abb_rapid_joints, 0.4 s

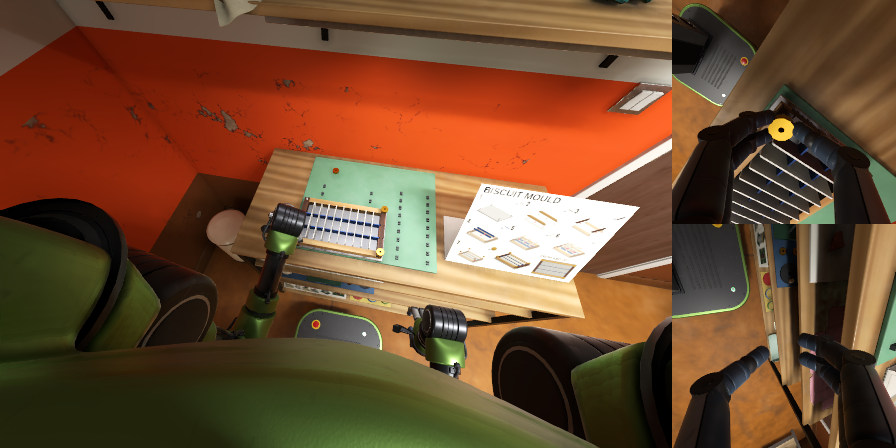R joints 0 -48 140 0 -109 0, 188 -221 831, 38 0 -93, 93 0 38, 31, tips 0 -25 145, 12 23 147, -12 23 146. L joints -10 -15 132 -26 -86 -142, 393 215 896, 0 0 -100, 84 55 0, 18, tips 0 17 145, 12 -18 146, -12 -18 146. Torso joints 628. Base. Camera 93 11 1614, 45 8 -89, 18 -98 0
T_ROB_R: MoveAbsJ [-0.3,-48.2,139.9,0.0,-109.4,0.3], vmax, fine, tool0;
T_ROB_R: g_MoveTo 31.0;
T_ROB_R: Set_thumb [0.0,-24.8,145.3];
T_ROB_R: Set_index [11.5,23.3,146.8];
T_ROB_R: Set_middle [-11.5,23.4,146.5];
T_ROB_L: MoveAbsJ [-9.9,-15.5,132.4,-26.1,-86.1,-142.3], vmax, fine, tool0;
T_ROB_L: g_MoveTo 17.5;
T_ROB_L: Set_thumb [0.0,16.7,144.5];
T_ROB_L: Set_index [11.5,-17.8,145.9];
T_ROB_L: Set_middle [-11.5,-18.0,145.9];
Set_torso [628.0];
Set_base [0.0,0.0,0.0];

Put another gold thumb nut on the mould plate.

T_ROB_R: g_MoveTo 31.4;
T_ROB_R: Set_thumb [0.0,-24.8,144.9];
T_ROB_R: Set_index [11.5,23.5,147.0];
T_ROB_R: Set_middle [-11.5,23.9,147.1];
T_ROB_L: MoveAbsJ [-9.7,-16.3,131.7,-26.2,-84.3,-141.6], vmax, fine, tool0;
T_ROB_L: g_MoveTo 2.5;
T_ROB_L: Set_thumb [0.0,8.5,141.5];
T_ROB_L: Set_index [11.5,-9.2,143.0];
T_ROB_L: Set_middle [-11.5,-10.4,143.3];
Set_base [0.0,-0.2,0.0];
